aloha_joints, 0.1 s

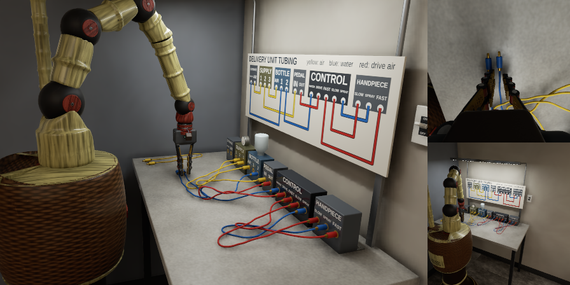R joints -29 20 37 99 0 25 -60, 468 245 30, 0 0 -100, 100 -1 0, 20. Torso joints 258. Base. Camera 128 -1084 516, 32 91 -26, 94 -33 2
[-0.509, 0.349, 0.637, 1.722, 0.001, 0.431, -1.049, 0.15, 0.258, 0.000, 0.000, 0.000]

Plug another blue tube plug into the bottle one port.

[-0.536, 0.364, 0.633, 1.702, -0.001, 0.436, -1.018, 0.15, 0.257, 0.000, 0.000, 0.000]
